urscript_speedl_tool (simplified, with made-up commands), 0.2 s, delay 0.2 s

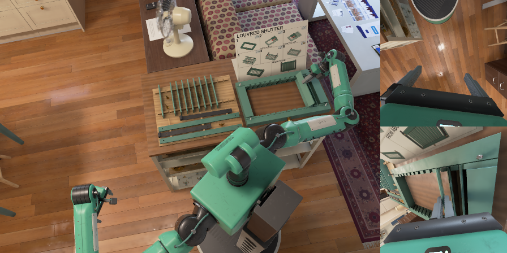R 521 1429 1003, -57 82 -10, 81 58 14, 6. L -487 1230 273, 0 100 0, -30 0 -95, 110. Base. Camera 1504, -9 88 46, 100 10 0

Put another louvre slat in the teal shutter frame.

right: speedl(in_tool([-0.004, 0.000, 0.038, 0.00, 0.00, 0.00]), a=5)
right: rq_move(255)
left: speedl(in_tool([0.000, 0.000, 0.000, 0.00, 0.00, 0.00]), a=5)
left: rq_move(0)
set_base([0.000, 0.000, 0.00])
